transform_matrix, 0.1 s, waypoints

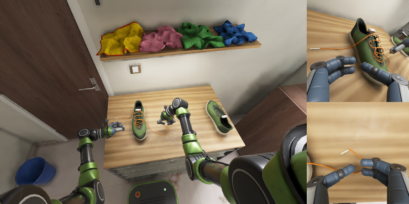R 526 -167 931, 0 0 -100, 5 -100 0, 13, tips 0 -15 130, 12 14 131, -12 14 130. L 541 142 973, 55 -67 -50, -52 -74 41, 10, tips 0 14 130, 12 -13 130, -12 -13 131. Base. Camera 107 -11 1787, 59 -9 -80, -15 -99 0
right matrix: 0.999 0.045 0.002 0.526 0.045 -0.999 -0.002 -0.167 0.002 0.002 -1.000 0.931; gripper: 0.013; thumb: 0.000 -0.015 0.130; index: 0.012 0.014 0.131; middle: -0.012 0.014 0.130
left matrix: 0.647 -0.525 0.554 0.541 -0.031 -0.744 -0.668 0.142 0.762 0.415 -0.498 0.973; gripper: 0.010; thumb: 0.000 0.014 0.130; index: 0.012 -0.013 0.130; middle: -0.012 -0.013 0.131
base: 0.000 0.000 0.000

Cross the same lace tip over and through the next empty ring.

right matrix: 0.911 0.412 0.003 0.528 0.412 -0.910 0.047 -0.163 0.022 -0.042 -0.999 0.929; gripper: 0.004; thumb: 0.000 -0.010 0.127; index: 0.012 0.009 0.129; middle: -0.012 0.010 0.129
left matrix: 0.650 -0.519 0.554 0.542 -0.034 -0.749 -0.662 0.143 0.759 0.412 -0.505 0.974; gripper: 0.011; middle: -0.012 -0.013 0.130
